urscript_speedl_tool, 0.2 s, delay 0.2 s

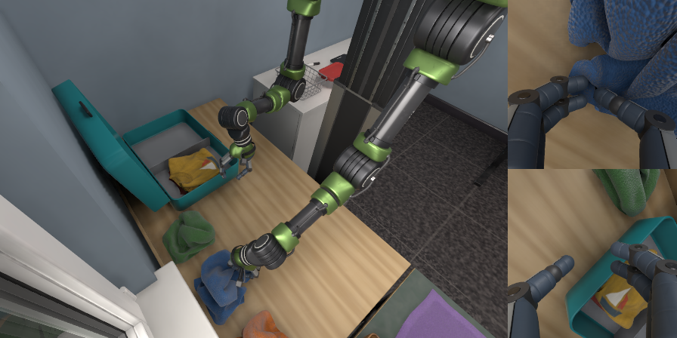R -57 770 611, -34 91 -25, -93 -36 -7, 40, tips 0 -29 145, 12 28 146, -12 28 147. L -4 924 309, -1 100 0, -96 -1 27, 6, tips 0 10 140, 12 -13 143, -12 -12 143. Base. Camera 942, 3 77 64, 100 -3 0

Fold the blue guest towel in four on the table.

speedl(in_tool([0.002, -0.001, 0.000, 0.00, 0.00, 0.00]), a=5) # right
rq_move(175) # right
set_thumb([0.000, 0.000, 0.000]) # right
set_index([0.000, 0.000, 0.000]) # right
set_middle([0.000, 0.000, 0.000]) # right
speedl(in_tool([-0.005, 0.011, -0.001, 0.00, 0.00, 0.00]), a=5) # left
rq_move(255) # left
set_thumb([0.000, 0.028, 0.032]) # left
set_index([0.000, -0.016, 0.020]) # left
set_middle([0.000, -0.019, 0.020]) # left
set_base([0.000, 0.000, 0.00])
